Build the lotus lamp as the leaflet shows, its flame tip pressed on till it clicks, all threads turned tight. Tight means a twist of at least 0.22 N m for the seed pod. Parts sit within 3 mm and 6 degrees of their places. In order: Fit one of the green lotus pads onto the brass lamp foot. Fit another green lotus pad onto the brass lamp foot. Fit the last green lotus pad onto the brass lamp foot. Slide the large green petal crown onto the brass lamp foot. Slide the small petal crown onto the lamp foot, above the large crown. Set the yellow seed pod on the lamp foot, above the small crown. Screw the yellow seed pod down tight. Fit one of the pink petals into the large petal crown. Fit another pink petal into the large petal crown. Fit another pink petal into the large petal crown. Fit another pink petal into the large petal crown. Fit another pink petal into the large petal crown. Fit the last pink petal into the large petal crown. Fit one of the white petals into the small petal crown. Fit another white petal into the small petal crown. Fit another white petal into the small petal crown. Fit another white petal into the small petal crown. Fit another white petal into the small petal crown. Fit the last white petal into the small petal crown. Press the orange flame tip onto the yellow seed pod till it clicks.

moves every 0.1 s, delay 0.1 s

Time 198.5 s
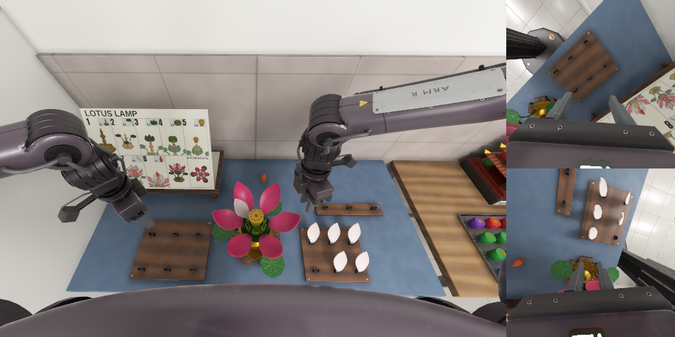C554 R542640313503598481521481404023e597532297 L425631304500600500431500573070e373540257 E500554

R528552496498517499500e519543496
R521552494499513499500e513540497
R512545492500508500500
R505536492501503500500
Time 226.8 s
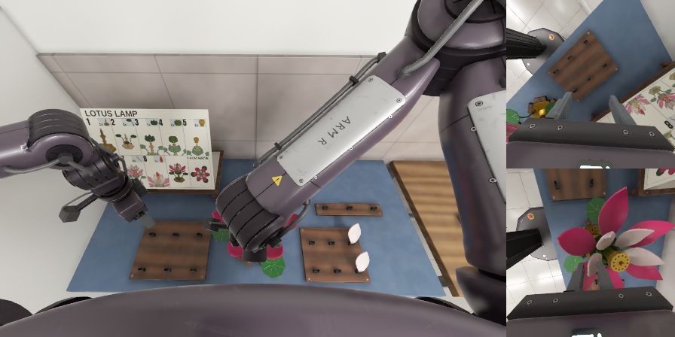C554 R501634289502598519504481598023e552521305 L425631304500600500431500573070e373540257 E500554

R504476496
R509465498499500500500
R520469506496499500500
R536486517493499500500
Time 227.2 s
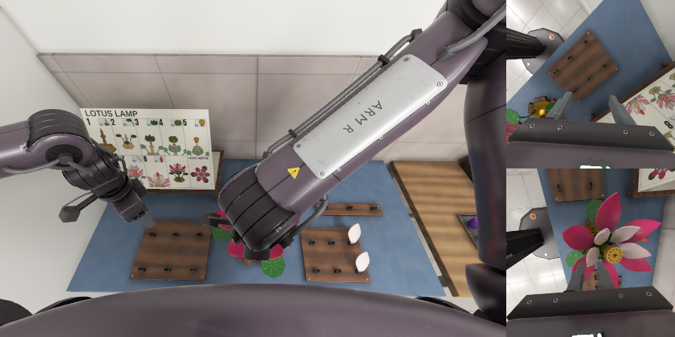C554 R503624289502598519504481598023e558515302 L425631304500600500431500573070e374540257 E500554

R548501523490500501500
R552508523489500501500e563511483
R553511518490499500500e553511480
R553512512490499500500e547513478
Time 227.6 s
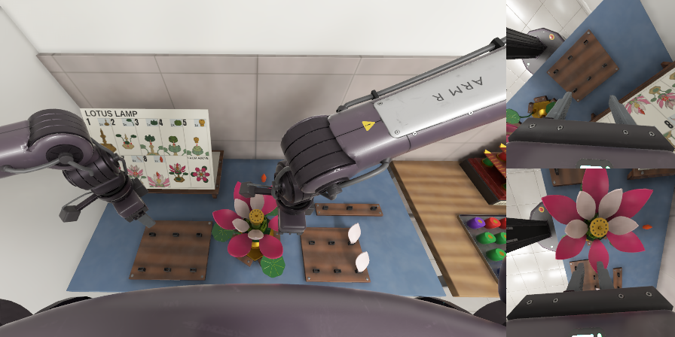C554 R521622298500600505503495600023e586517296 L425631304500600500431500573070e373540257 E500554

R552515507490499500500e545524479
R552521503490499500500e539529481
R552526498490499500500e532528482
R551527494492499500500e528530481
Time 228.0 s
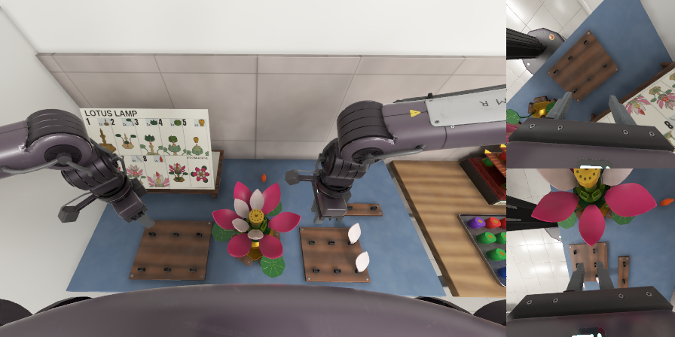C554 R547630303500599487501513599023e610529285 L425631304500600500431500573070e373540257 E500554

R549528490494499500500
R548529487497500500500e525527473
R547528484499500499500e525528468
R546528480e524527463
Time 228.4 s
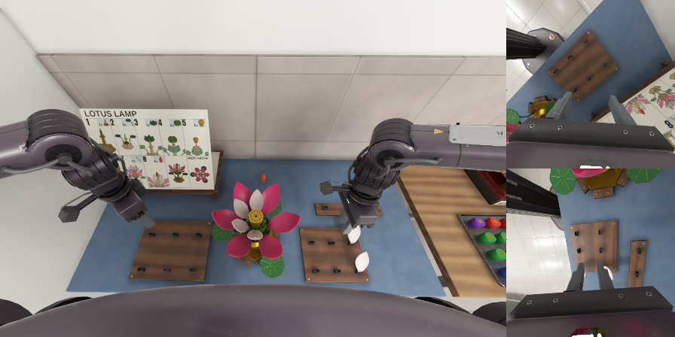C554 R569644298499598479500521598023e622542271 L425631304500600500431500573070e373541257 E500554

R540531480e519529465
R532538480e511526473 Le501501503
R521539483e505519485
R509534489e500514498 Le502497503
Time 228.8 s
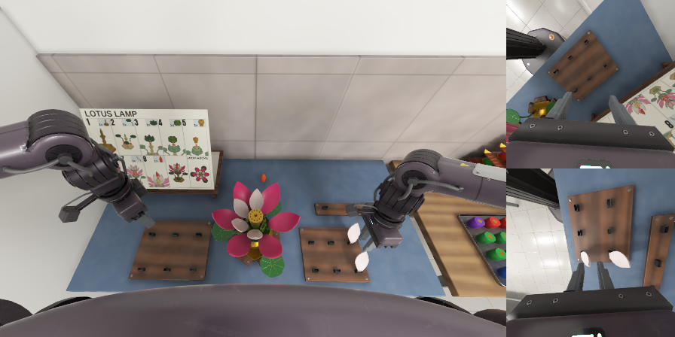C554 R585659290500598478500522598023e627553259 L425631304500600500431500573070e372541257 E500554

R501527493e499512503
R499519495
R500511496
R499504498
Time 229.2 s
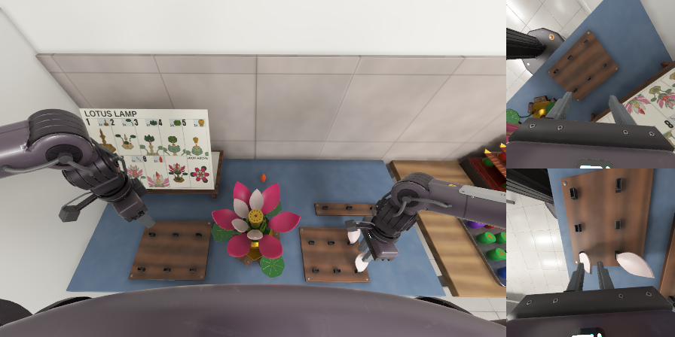C554 R586670287500598479500521598023e627556260 L425631304500600500431500573070e373540257 E500554

hold
R500500499
hold
R500499499
hold
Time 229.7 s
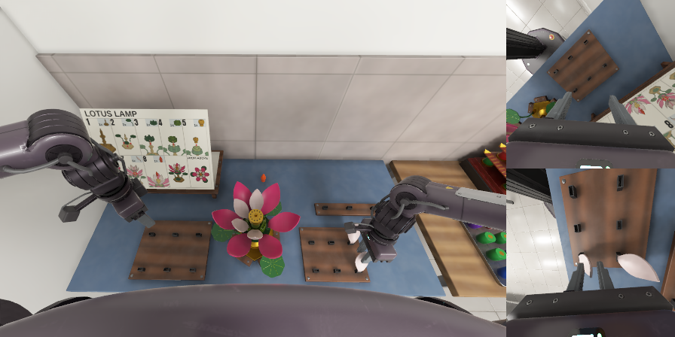C554 R586671287500598479500521598023e627557261 L425631304500600500431500573070e373540257 E500554

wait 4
R499500499
R498500499
hold
hold
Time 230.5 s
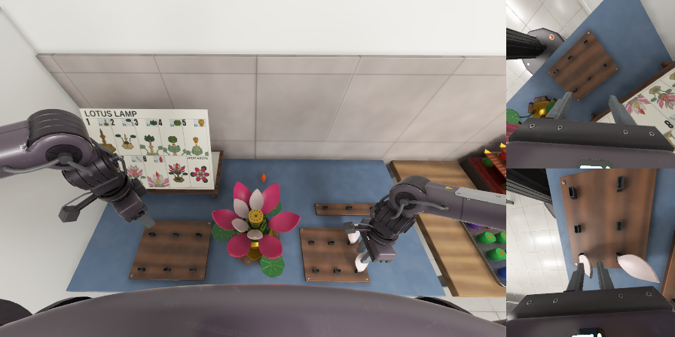C554 R586671287500598479500521598023e627557261 L425631304500600500431500573070e373540257 E500554

R500499499
R500499499500500500476
hold
hold
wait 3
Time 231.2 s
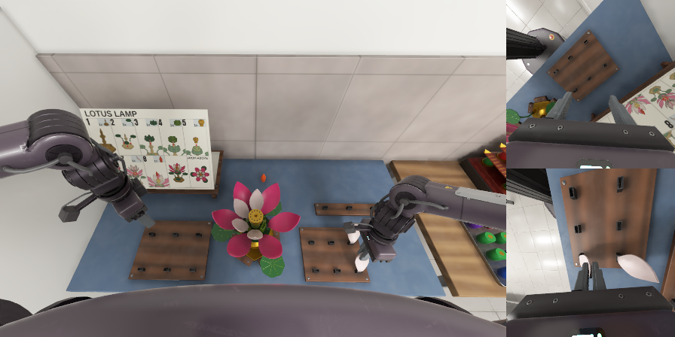C554 R586671287500598479500521598006e627557261 L425631304500600500431500573070e373540257 E500554

R500498500
R500492500
R500482500
R498469501
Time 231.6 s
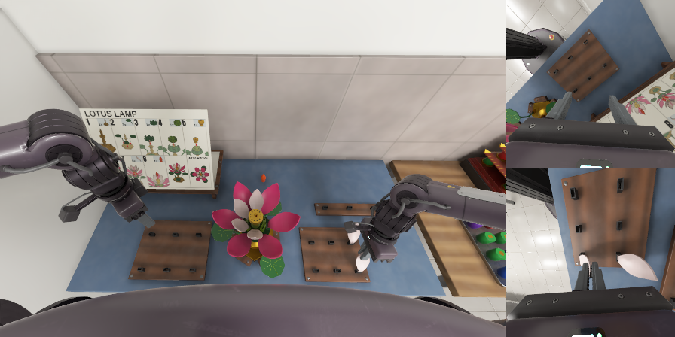C554 R586667287500598479500521598005e627556259 L425631304500600500431500573070e372540257 E500554

R493460502
R480456505
R467455510
R460457514499501500500e489484533
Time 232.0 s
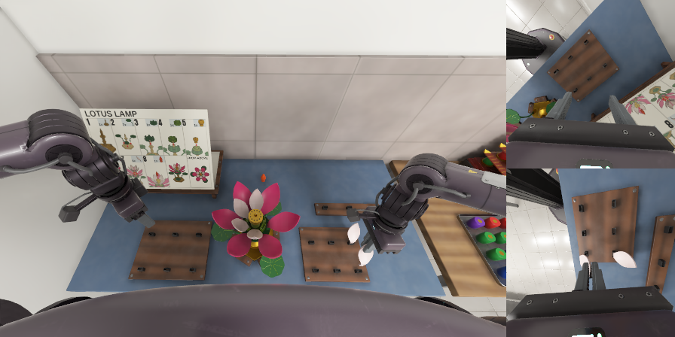C554 R580651289500598480501520598005e628553257 L425631304500600500431500573070e372540258 E500554

R456459515500503500500e483473540
R455460515501510499500e481466538
R456460514501518499500e478464532
R456460514502524500500e477466525
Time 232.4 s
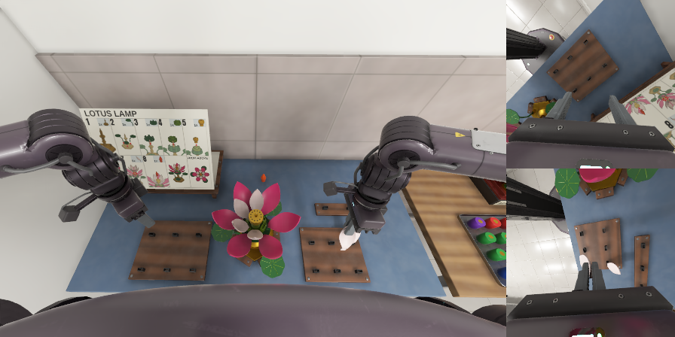C554 R558631297498598481516519597005e620539275 L425631304500600500431500573070e373540257 E500554

R456460515502527500500e477468521
R455462516501528500500e476474521
R453466517501530500500e473475520
R448477518501533501500e469479522
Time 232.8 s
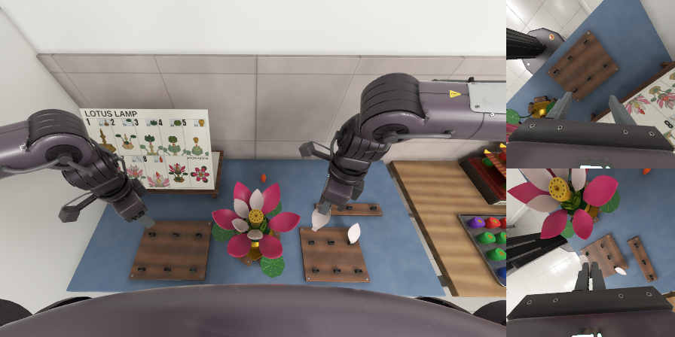C554 R540616303492599485550517585005e612529282 L425631304500600500431500573070e373540257 E500554

R446490519501534501500e467490527
R452508517500530502500e469505528
R463522514500524502500e476518526
R481525507500514501500e487521518
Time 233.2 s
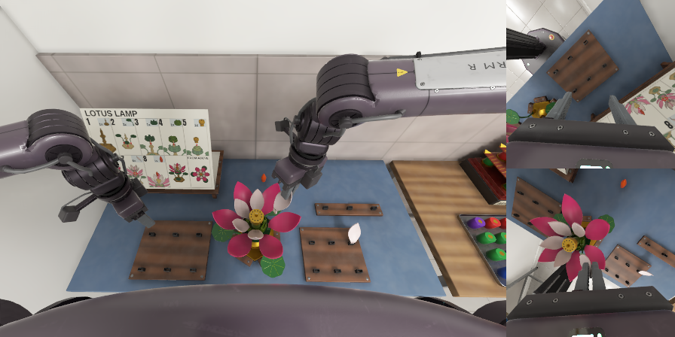C554 R517616312485598490585518550005e596526295 L425631304500600500431500573070e373540257 E500554

R495522502501505501500
R501513499
R502504498
hold
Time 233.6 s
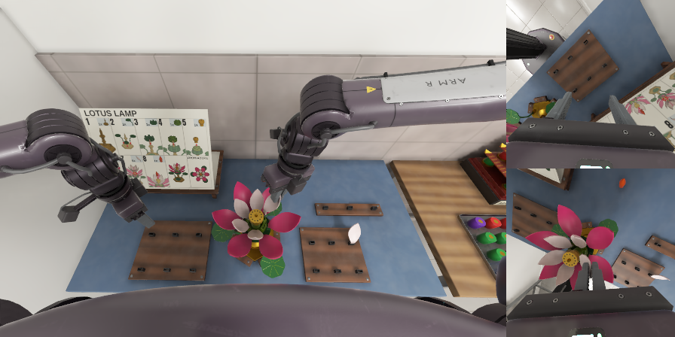C554 R515622312484598492587518546005e594530298 L425630304500600500431500573070e373540257 E500554

hold
hold
hold
hold
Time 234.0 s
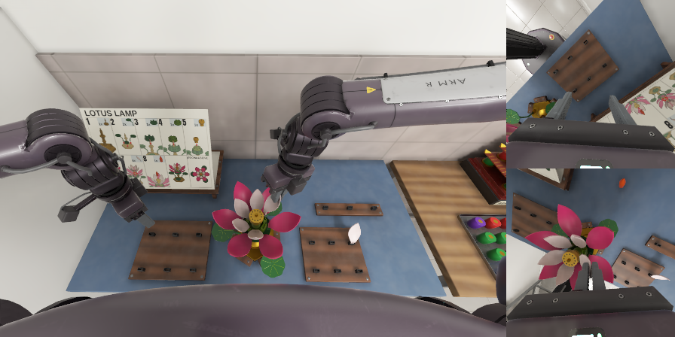C554 R515622312484598492587518546005e594530298 L425631304500600500431500573070e373540257 E500554

hold
R502499498
hold
R502499499
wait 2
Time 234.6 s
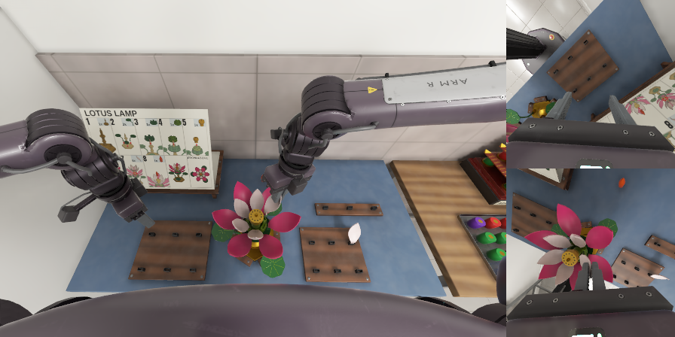C554 R515622312484598492587518546005e595530297 L425631304500600500431500573070e373540257 E500554

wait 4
R499506498
R498512498
R499515498
R500515498501500500500
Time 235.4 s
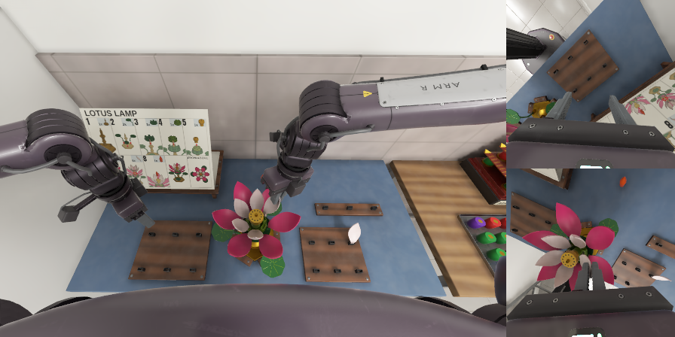C554 R515625312484598492587518546005e593532299 L425631304500600500431500573070e373540257 E500554

R501513498
R501511499
R501510499
R501508499
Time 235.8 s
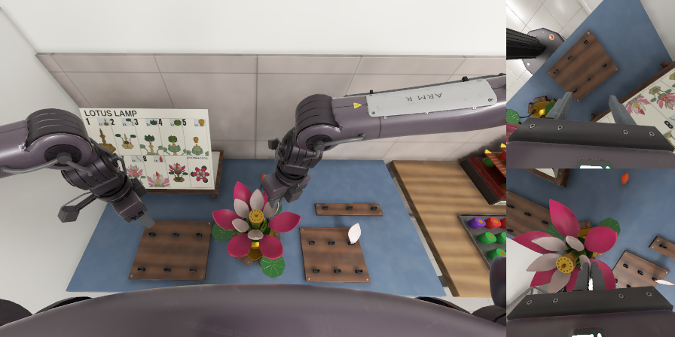C554 R514631312484598492587518547005e593535300 L425631304500600500431500573070e373540257 E500554

R501504500
hold
R501500499
hold
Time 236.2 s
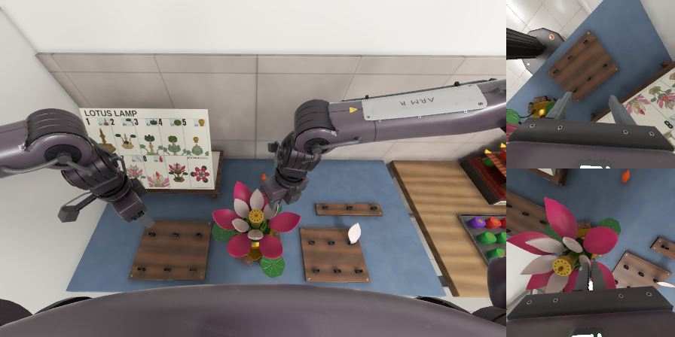C554 R514633312484598492587518547005e592536301 L425631304500600500431500573070e373540257 E500554

R501500499500500499518
hold
hold
hold
